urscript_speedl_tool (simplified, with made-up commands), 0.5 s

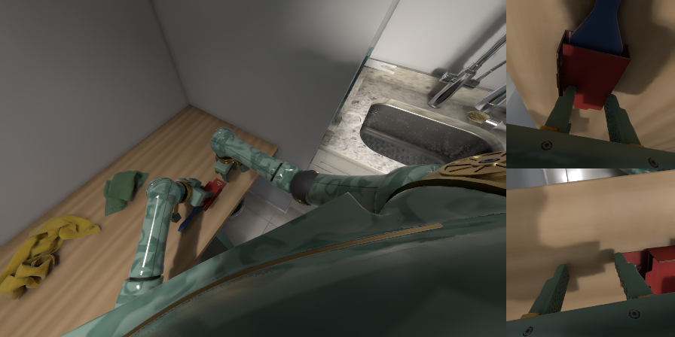R -95 617 360, -1 100 1, -44 1 -90, 58. L -187 607 275, 28 86 42, -84 1 54, 38. Base. Head -25 58. Camera 645, 0 85 53, 100 0 0

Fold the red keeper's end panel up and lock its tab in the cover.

right: speedl(in_tool([-0.009, -0.011, 0.013, 0.03, 0.02, 0.18]), a=5)
right: rq_move(121)
left: speedl(in_tool([0.000, 0.000, 0.000, 0.00, 0.00, 0.00]), a=5)
left: rq_move(167)
set_base([0.000, 0.000, 0.000])
set_head([0.00, 0.00])
